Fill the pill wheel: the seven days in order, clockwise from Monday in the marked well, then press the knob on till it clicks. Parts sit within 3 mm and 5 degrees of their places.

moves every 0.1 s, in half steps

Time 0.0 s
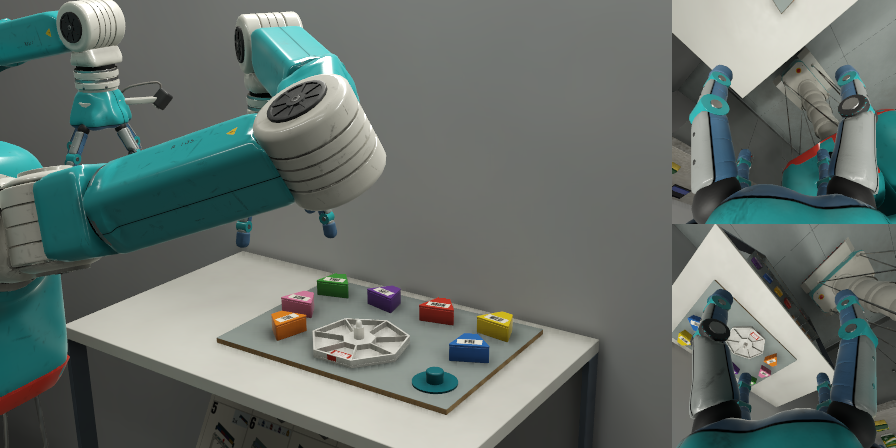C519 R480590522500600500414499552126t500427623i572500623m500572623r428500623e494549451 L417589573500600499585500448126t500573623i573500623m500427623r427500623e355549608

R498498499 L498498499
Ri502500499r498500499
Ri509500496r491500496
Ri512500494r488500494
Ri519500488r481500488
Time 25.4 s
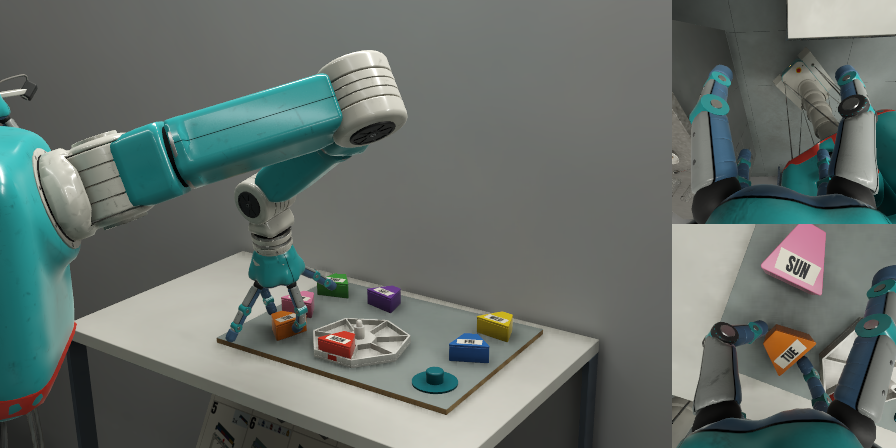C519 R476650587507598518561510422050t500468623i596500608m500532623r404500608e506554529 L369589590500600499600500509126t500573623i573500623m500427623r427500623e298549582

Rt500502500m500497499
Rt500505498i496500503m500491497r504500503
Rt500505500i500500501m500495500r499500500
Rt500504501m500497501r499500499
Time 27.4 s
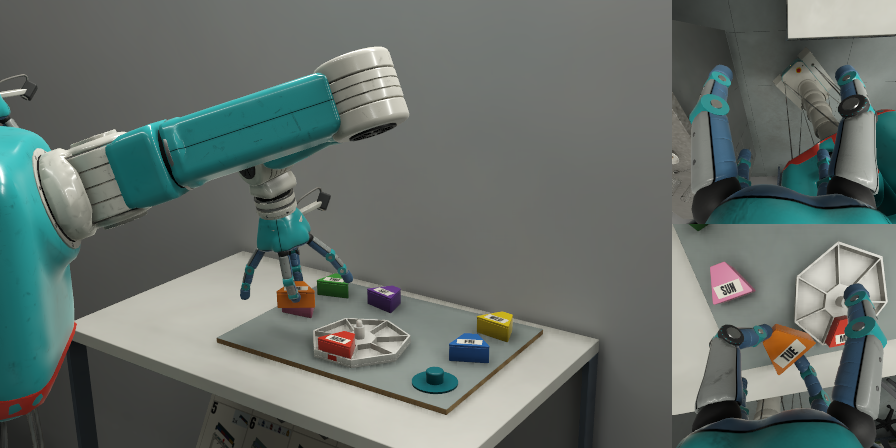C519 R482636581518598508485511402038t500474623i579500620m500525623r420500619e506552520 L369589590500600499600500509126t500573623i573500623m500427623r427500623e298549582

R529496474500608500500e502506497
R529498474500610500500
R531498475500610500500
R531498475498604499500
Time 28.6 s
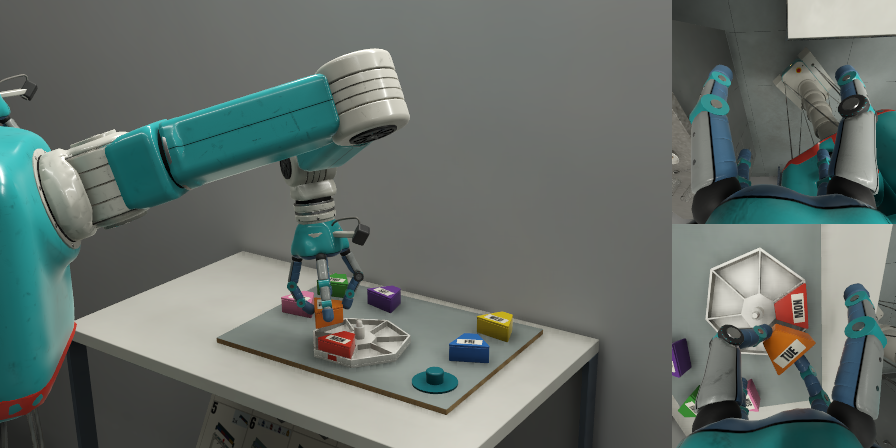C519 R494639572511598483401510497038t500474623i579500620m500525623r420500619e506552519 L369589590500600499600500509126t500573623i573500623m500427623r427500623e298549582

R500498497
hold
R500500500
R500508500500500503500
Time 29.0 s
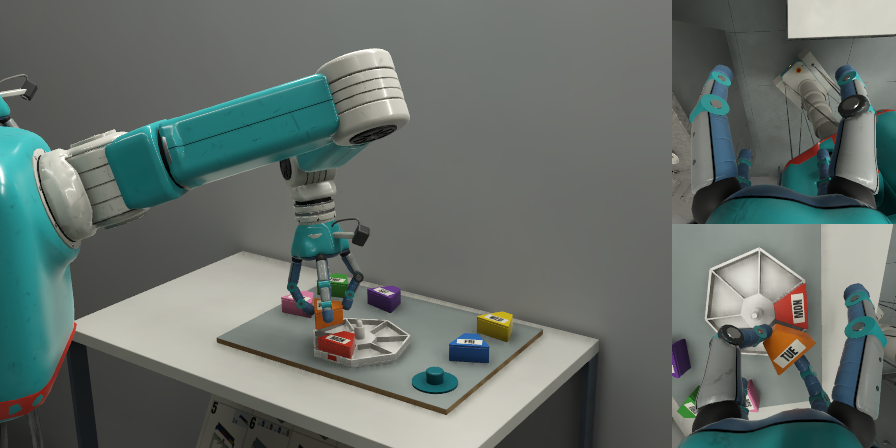C519 R494639572510598483401510497038t500474623i579500620m500525623r420500619e506552519 L369589590500600499600500509126t500573623i573500623m500427623r427500623e298549582

R500518500502500504500
R500524500
R500524500
R500520500
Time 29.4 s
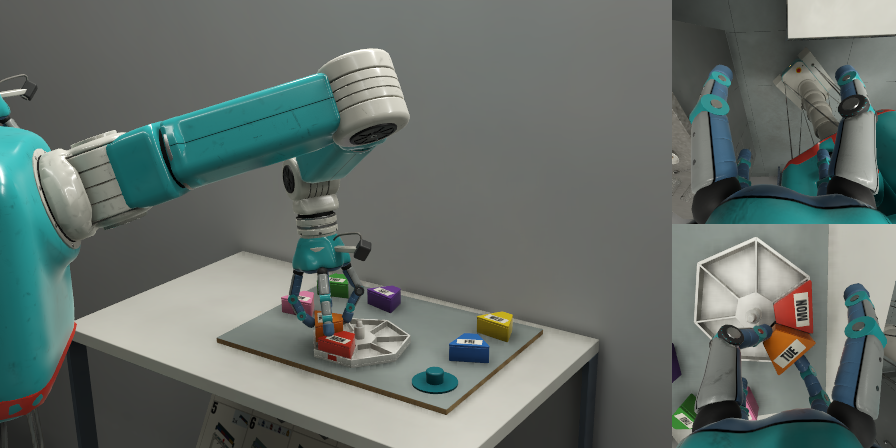C519 R493645572509598484400508497038t500474623i579500620m500525623r420500619e506553521 L369589590500600499600500509126t500573623i573500623m500427623r427500623e298549582

R500516500
R501514498
R500512497
R498508499
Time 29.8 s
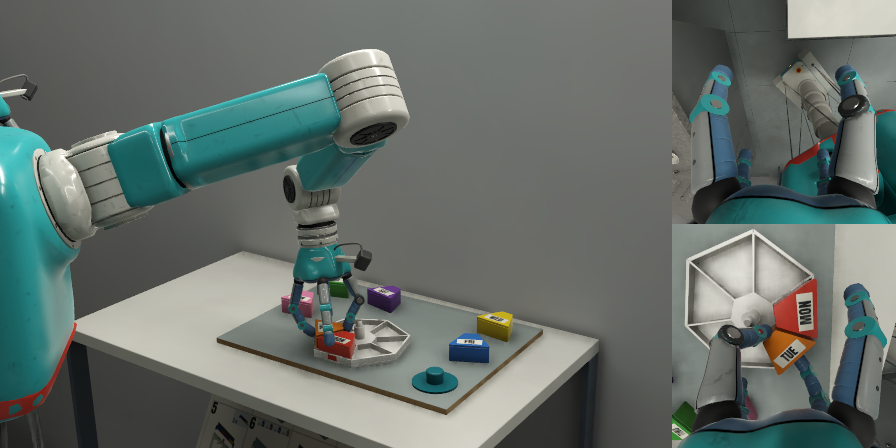C519 R493648572509598484400508497038t500474623i579500620m500525623r420500619e506553524 L369589590500600499600500509126t500573623i573500623m500427623r427500623e298549582

R500504500
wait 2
Rt500503499m500495499
Rt500499500m500499500
Rt500498500m500501500
Rt500497500m500503500
Rm500503500
hold
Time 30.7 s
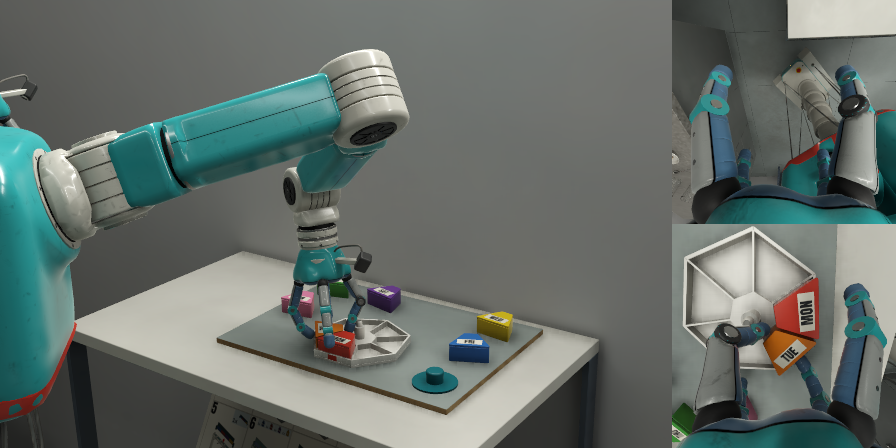C519 R494649572509598484400508497044t500471623i579500620m500529623r420500619e506553524 L369589590500600499600500509126t500573623i573500623m500427623r427500623e298549582

Ri504500498m500502500r496500498
Rt500499500
R501492498
R500482497
R498470499
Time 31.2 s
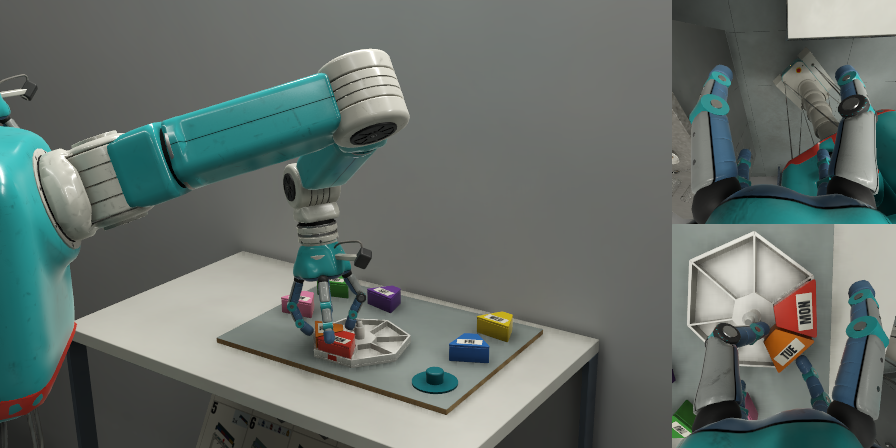C519 R494647572509598484400508497046t500470623i583500618m500530623r417500618e506553523 L369589590500600499600500509126t500573623i573500623m500427623r427500623e298549582

R498460499i506500496r494500497
R508460499499496502500i509500494r492500495
R524466501499492502500i510500493m500501500r491500493
R548478506500484500500i507500495r495500496e501504481
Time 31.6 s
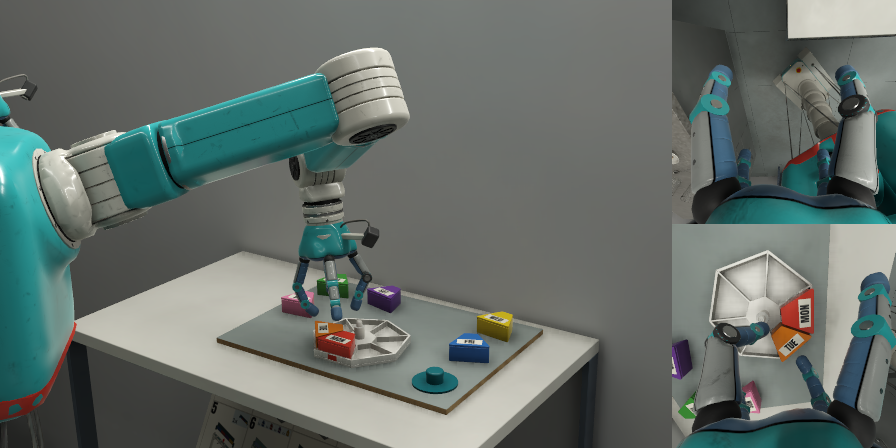C519 R496640572509598484400508494046t500470623i590500613m500530623r410500614e506552519 L369589590500600499600500509126t500573623i573500623m500427623r427500623e298549582

R571490508500476500500i505500496r497500497
R591496508501470498500i503500497
R604498507501466498500i502500498r496500496
R610498509500464497500
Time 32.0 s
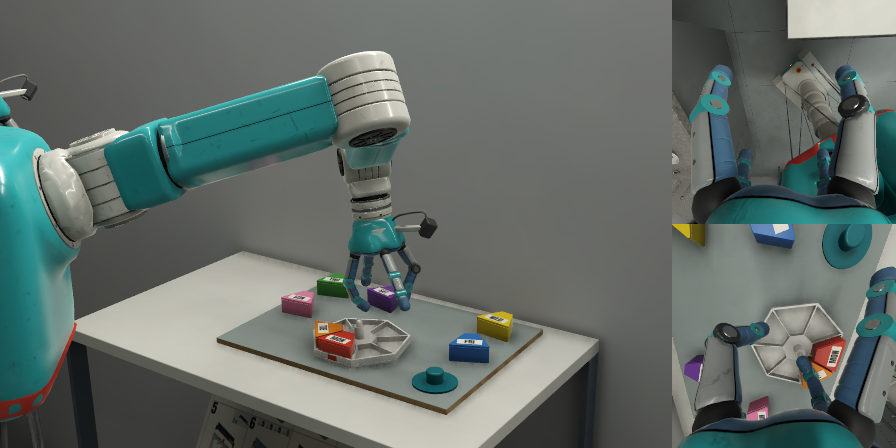C519 R518639575513598487405509470047t500470623i595500609m500531623r406500610e506553517 L369589590500600499600500509126t500573623i573500623m500427623r427500623e298549582

R612498510500462497500i501500499
R612498510501462498500r498500499
R612498510501462498500
R606498508501464498500
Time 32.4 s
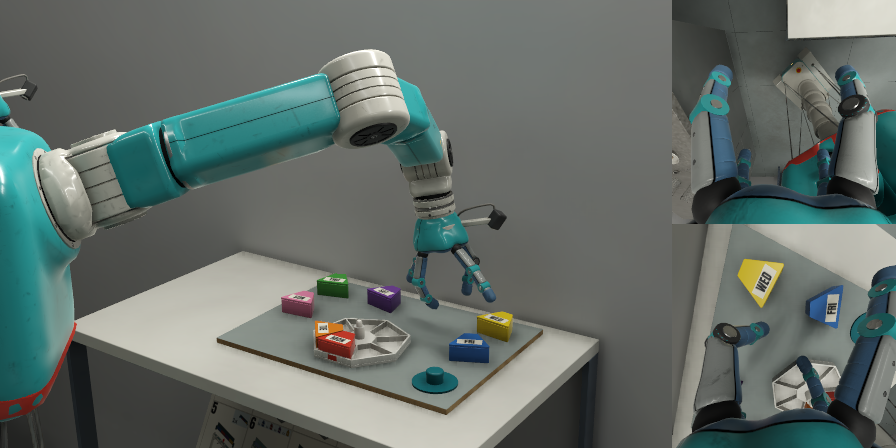C519 R543639578517598491417509444047t500470623i596500608m500531623r403500608e506553522 L369589590500600499600500509126t500573623i573500623m500427623r427500623e298549582

R596498509501466498500
R578500508502472497500
R558508506500480497500
R536514502500488497500
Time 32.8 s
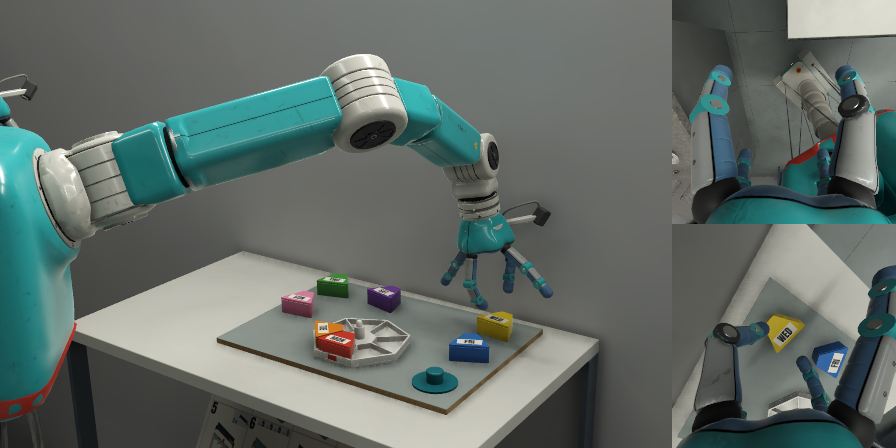C519 R558640580519598495429510430047t500470623i596500608m500531623r404500608e506556531 L369589590500600499600500509126t500573623i573500623m500427623r427500623e298549582

R514518501
R503514500
hold
hold
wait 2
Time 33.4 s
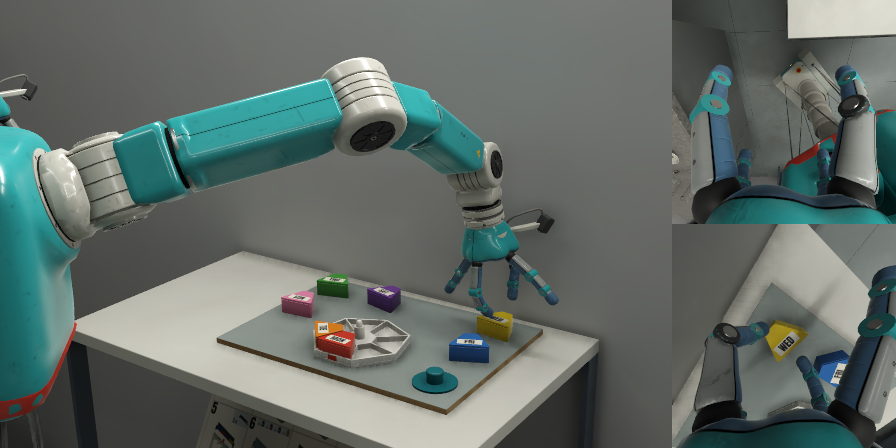C519 R559643580520598495430511430047t500470623i596500608m500531623r404500608e506558533 L369589590500600499600500509126t500573623i573500623m500427623r427500623e298549582

R500508500t500498500m500502500
R500518503500498500500
R500524503
R499524502
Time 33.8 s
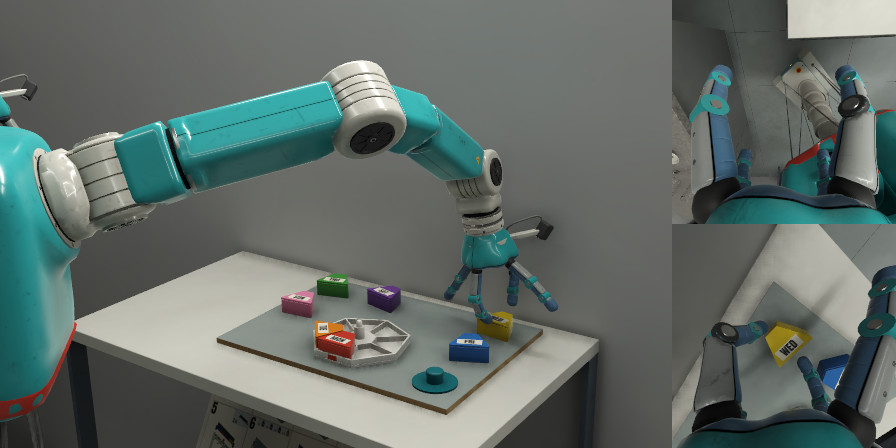C519 R559647580520598495430510429051t500468623i596500608m500532623r404500608e506559535 L369589590500600499600500509126t500573623i573500623m500427623r427500623e298549582

R500518500
R500512500
hold
R500500497
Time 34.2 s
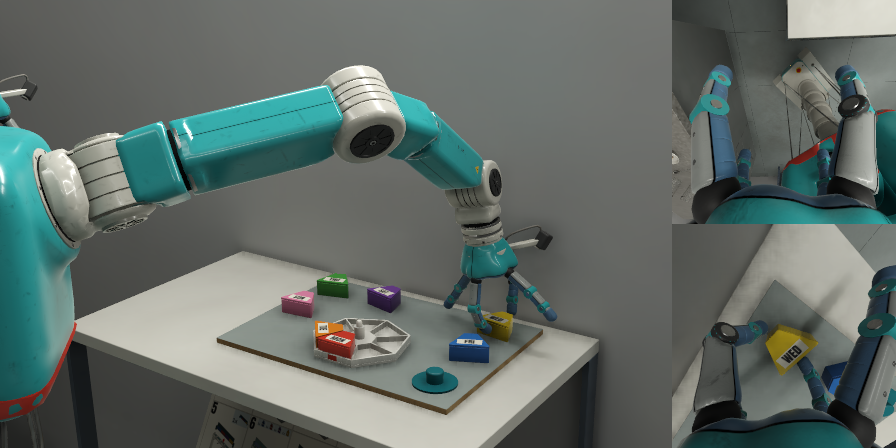C519 R559650581520598495430511429051t500468623i596500608m500532623r404500608e506561537 L369589590500600499600500509126t500573623i573500623m500427623r427500623e298549582

hold
hold
Rt500504500m500496500
Rt500508500m500492500
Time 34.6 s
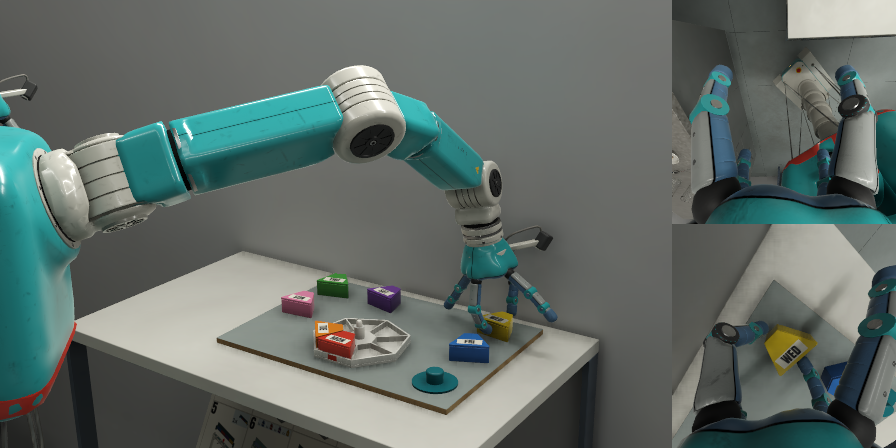C519 R559650580520598495430511429047t500470623i596500608m500531623r404500608e506561537 L369589590500600499600500509126t500573623i573500623m500427623r427500623e298549582

Rt500504499i500500501m500494498r501500501
Rt500502500m500497500r501500500
Rt500501500m500498500
Rt500506499i497500502m500494499r501500501
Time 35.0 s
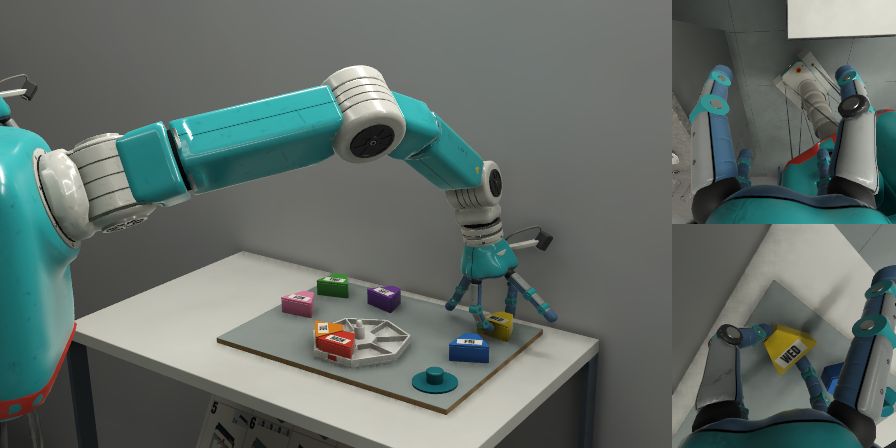C519 R559650580520598495430511429040t500473623i596500609m500527623r407500611e506561537 L369589590500600499600500509126t500573623i573500623m500427623r427500623e298549582

Rt500506498i495500504m500491497r502500502
R500496500t500506498i495500504m500491497r503500503
R500492500i495500504m500491497r505500503
R500482500i495500504r504500503
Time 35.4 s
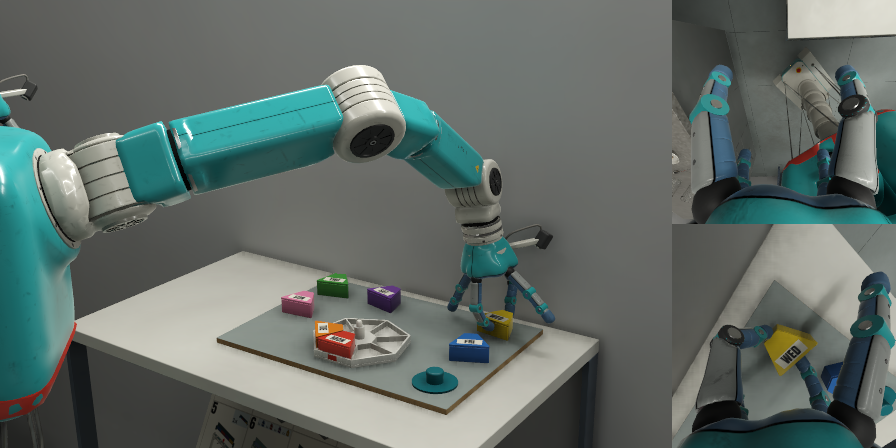C519 R559649580520598495430510429038t500475623i590500613m500526623r411500614e506560537 L369589590500600499600500509126t500573623i573500623m500427623r427500623e298549582

R500470497i494500504r505500503
R500452497502500501500i494500504r506500504
R497442498502502501500i494500504
R481448499500514500500i494500503r505500503
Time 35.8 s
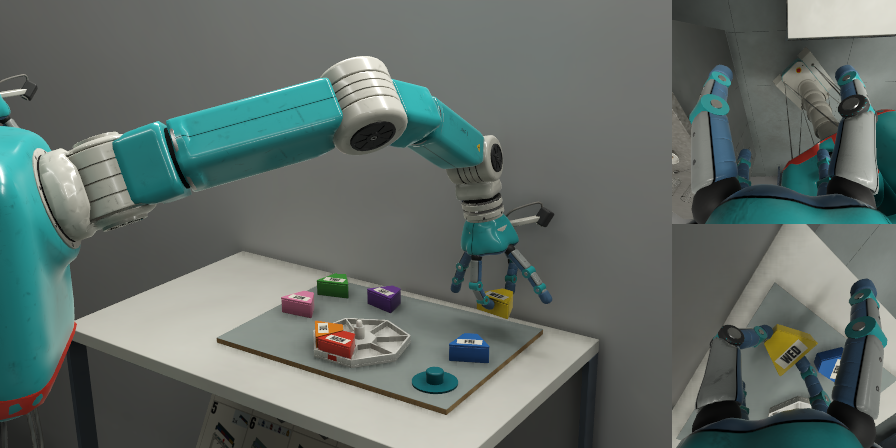C519 R558639580520598495429511431038t500475623i584500618m500526623r416500618e506557532 L369589590500600499600500509126t500573623i573500623m500427623r427500623e298549582

R458462499499532502500
R432478502499554502500
R406492503498572499500i499500501r502500501
R390496504498586499500
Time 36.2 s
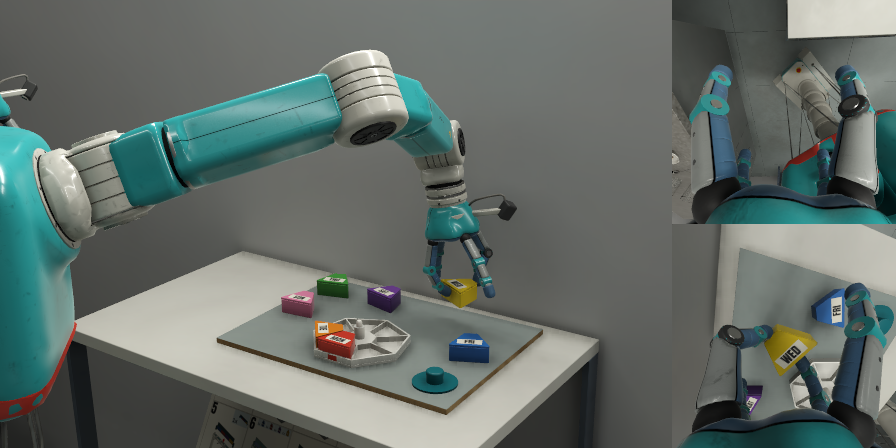C519 R541636581516598487406511468038t500475623i580500620m500526623r419500619e506554527 L369589590500600499600500509126t500573623i573500623m500427623r427500623e298549582

R383496503500596500500
R376498503499600502500
R374498502499600502500
R382498502499594502500
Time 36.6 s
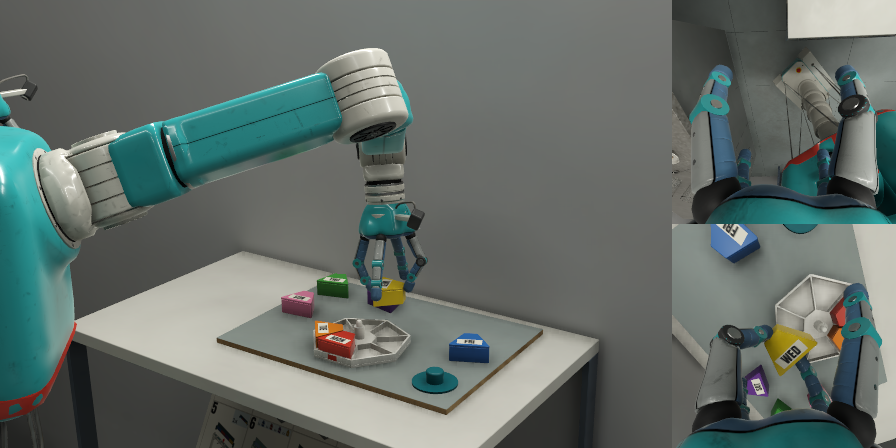C519 R514636581503598480409511539038t500475623i580500620m500526623r420500620e506553526 L369589590500600499600500509126t500573623i573500623m500427623r427500623e298549582

R394498502499586502500
R420504501499566502500
R446510500500546500500
R471512499500526500500
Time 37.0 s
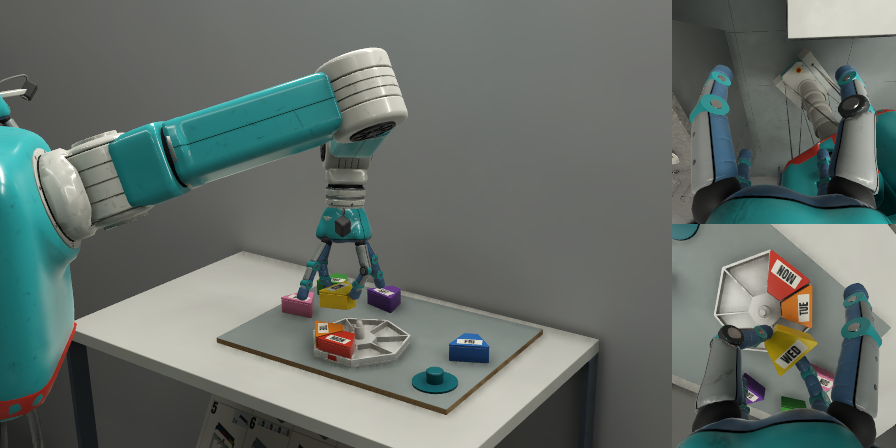C519 R498637581494598480434511574038t500475623i580500620m500526623r420500620e506553526 L369589590500600499600500509126t500573623i573500623m500427623r427500623e298549582

R490514500
hold
R501502498
hold
hold
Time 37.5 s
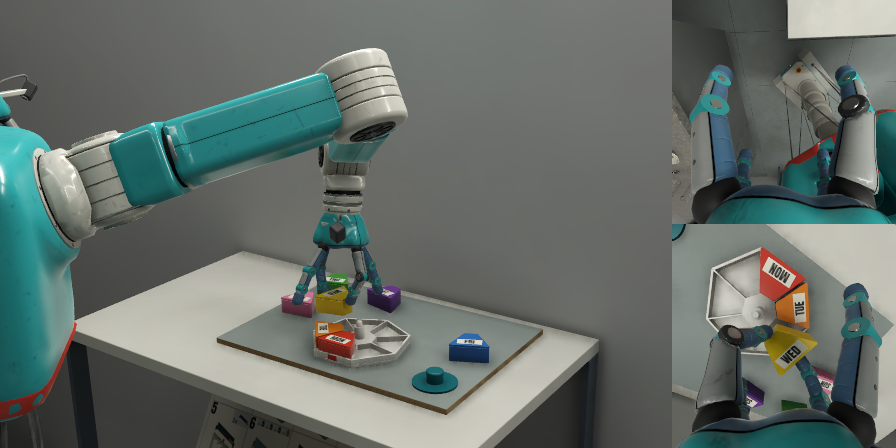C519 R498639581493598480435511575038t500475623i580500620m500526623r420500620e506553527 L369589590500600499600500509126t500573623i573500623m500427623r427500623e298549582

R501504498503500502500
R501514498
R501522498502500501500
R500524500502500501500
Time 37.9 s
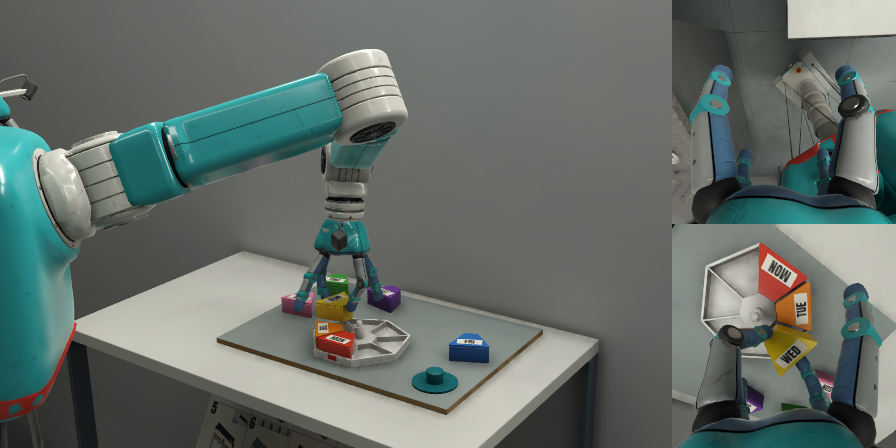C519 R498643581492598482435509576038t500475623i580500620m500526623r420500620e506554528 L369589590500600499600500509126t500573623i573500623m500427623r427500623e298549582

R500522500
R501518498
R501516498
R500512497
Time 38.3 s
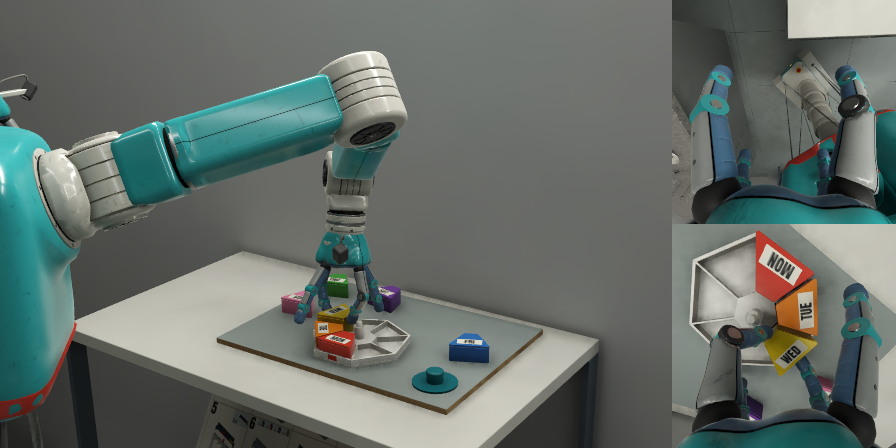C519 R498647581492598482435508576038t500475623i580500620m500526623r420500620e506555530 L369589590500600499600500509126t500573623i573500623m500427623r427500623e298549582

R498510499
R500508500
hold
hold
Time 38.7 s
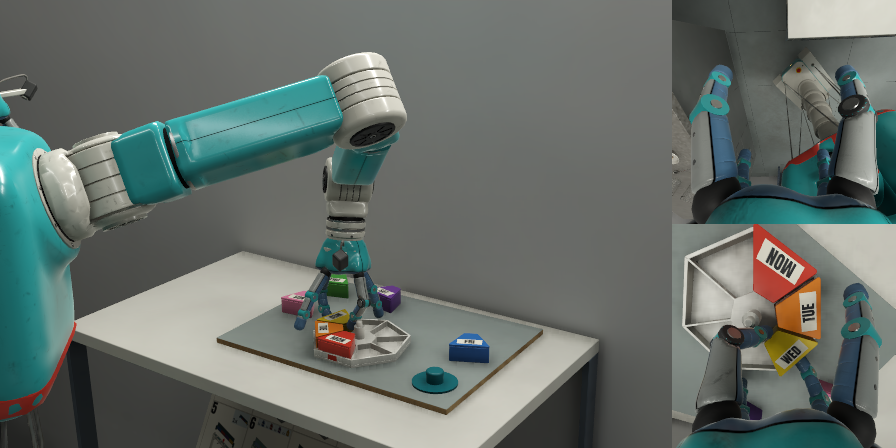C519 R498649581492598482435508576039t500474623i580500620m500527623r421500620e506555531 L369589590500600499600500509126t500573623i573500623m500427623r427500623e298549582

Rt500504499m500493498r501500500
Rt500501500m500498500
Rt500499500m500501500r499500500
Rt500498500m500502500r499500500
Rt500497500m500503500
hold
Ri501500499r499500499
Ri502500499r498500499
R500496497
R500488497t500498500
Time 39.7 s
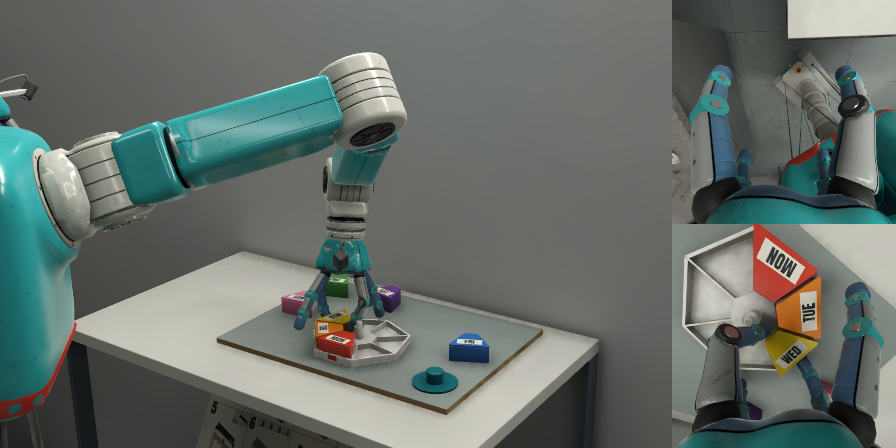C519 R498649581492598482435508576044t500472623i581500619m500530623r418500619e506555531 L369589590500600499600500509126t500573623i573500623m500427623r427500623e298549582

R500476497
R498462499i501500499r499500499
R500456500500498500500i508500495r493500495
R500462510501484498500i510500493r491500493
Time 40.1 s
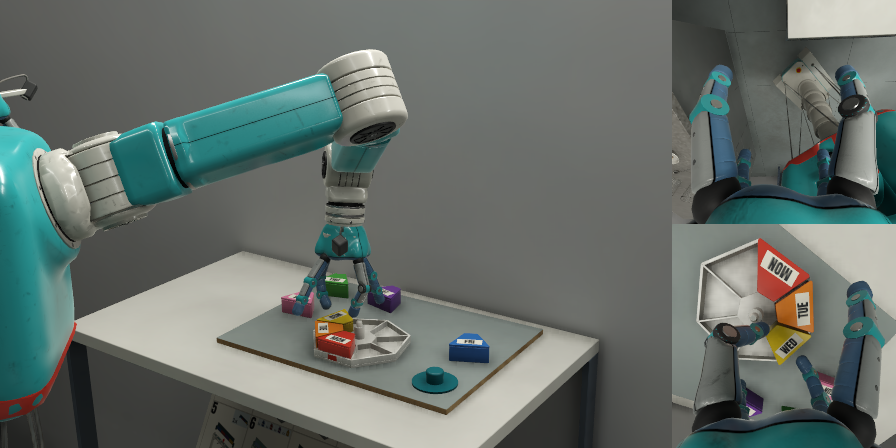C519 R498643581492598482435508575046t500470623i583500618m500530623r416500618e506554527 L369589590500600499600500509126t500573623i573500623m500427623r427500623e298549582

R499470524502468497500i510500493r490500492
R499482542504446498500i508500494r492500494
R498494556505426496500r496500497
R497498568506412495500i503500497r498500498
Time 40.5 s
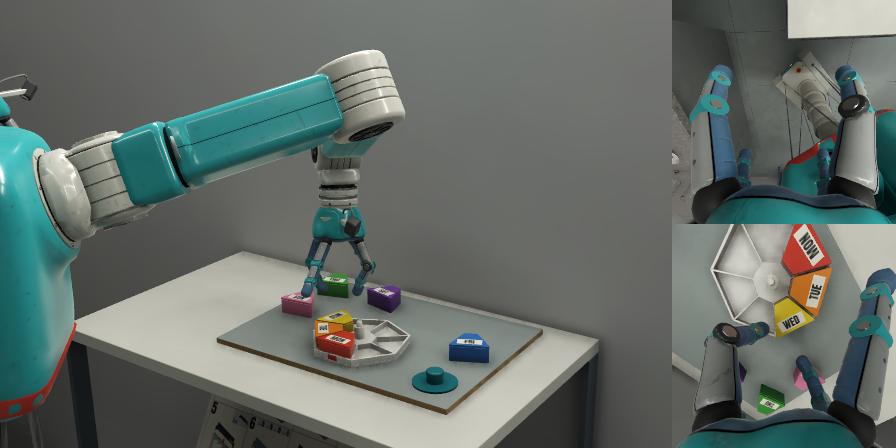C519 R498639590501599484411508545047t500470623i595500610m500530623r406500610e505555533 L369589590500600499600500509126t500573623i573500623m500427623r427500623e298549582

R498496573508402496500r498500499
R497496575510398497500i501500499
R497498575510398500500i503500497
R499498576509398502500i503500497e489508539
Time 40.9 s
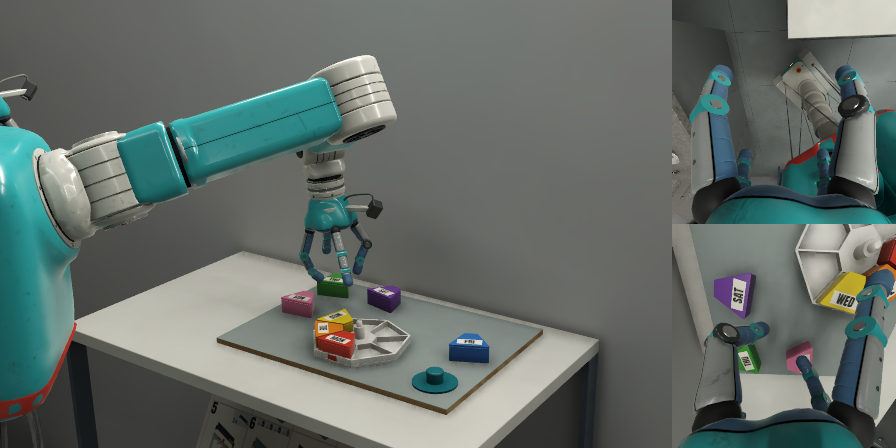C519 R497639607511599495404509472047t500470623i593500611m500530623r404500608e503557543 L369589590500600499600500509126t500573623i573500623m500427623r427500623e298549582

R500496574509398502500i503500497e487504538
R499496569509404504500i502500498
R500498560506416505500i502500498
R501504546505436504500
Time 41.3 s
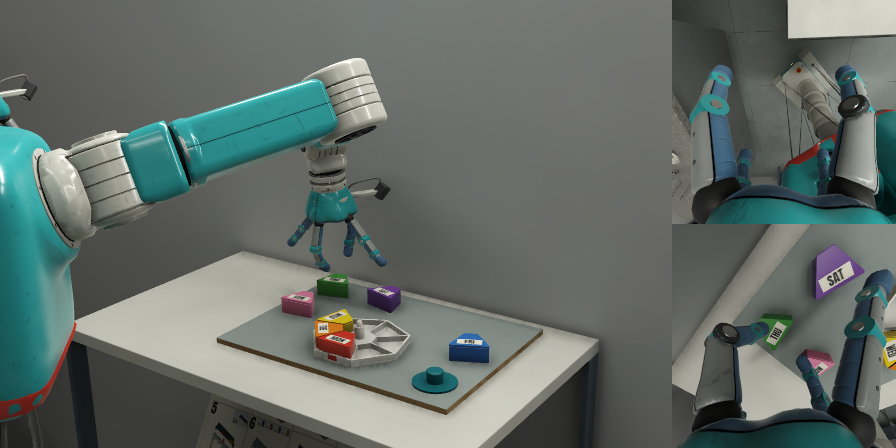C519 R497639623507599507445510417047t500470623i593500612m500530623r404500609e501559551 L369589590500600499600500509126t500573623i573500623m500427623r427500623e298549582

R500512530503458502500i502500498
R499516514502478501500i502500498
R500516503i504500496
hold
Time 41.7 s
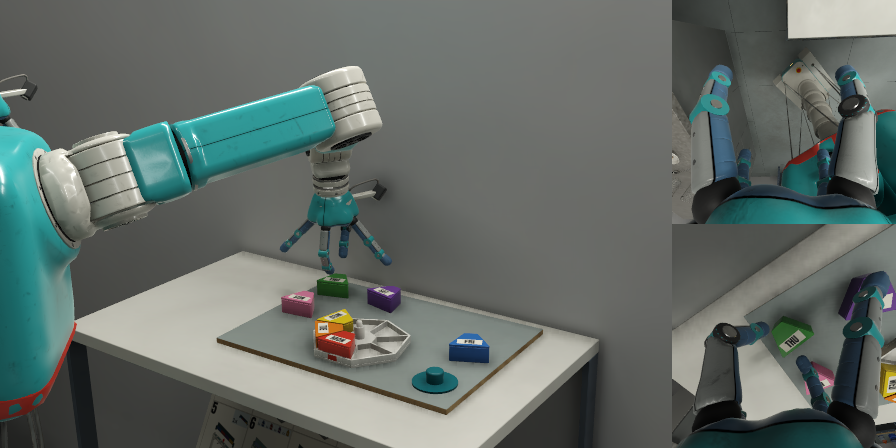C519 R497643627504599510463510408047t500470623i591500613m500530623r404500609e500562554 L369589590500600499600500509126t500573623i573500623m500427623r427500623e298549582

hold
hold
R500500497t500498500m500502500
R498504496
R499512494500498500500
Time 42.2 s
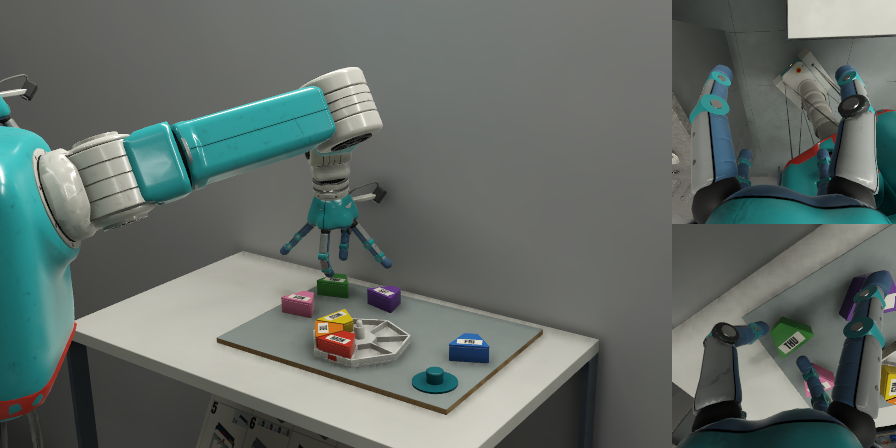C519 R497644627504599510462510408049t500469623i592500612m500531623r404500609e500562554 L369589590500600499600500509126t500573623i573500623m500427623r427500623e298549582

R498516496
R500520497
R500522497
R500520497
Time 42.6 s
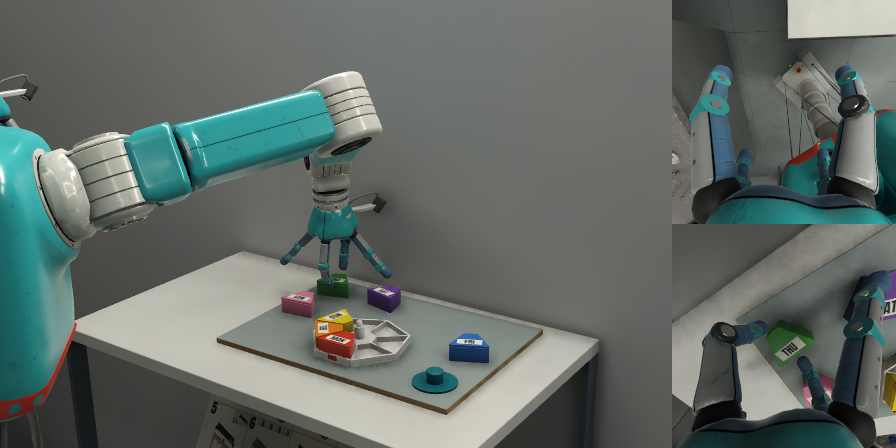C519 R497648626504599510463510408050t500468623i592500612m500532623r404500609e500564555 L369589590500600499600500509126t500573623i573500623m500427623r427500623e298549582

R500512497
R500504500
hold
hold
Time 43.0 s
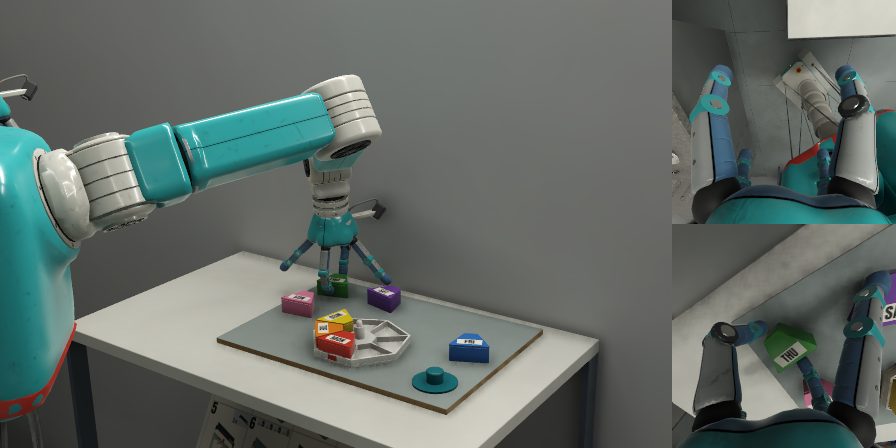C519 R497651626504599510463510408050t500468623i592500612m500532623r404500609e499565556 L369589590500600499600500509126t500573623i573500623m500427623r427500623e298549582

hold
Rt500508500m500495500
Rt500510500
Rt500504500m500495500
Rt500504500m500494500
Rt500502499i504500497m500495498
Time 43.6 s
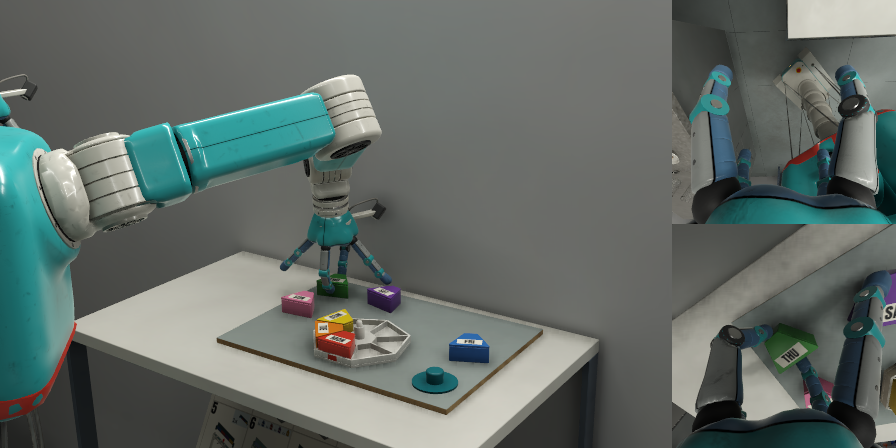C519 R497650626504599510463510408040t500474623i592500612m500528624r404500609e499565556 L369589590500600499600500509126t500573623i573500623m500427623r427500623e298549582

Rt500507498i501500499m500491497r503500503
Ri498500501r505500504
R500496497t500507498i495500504m500491497r505500504
R500488497i495500504r505500504
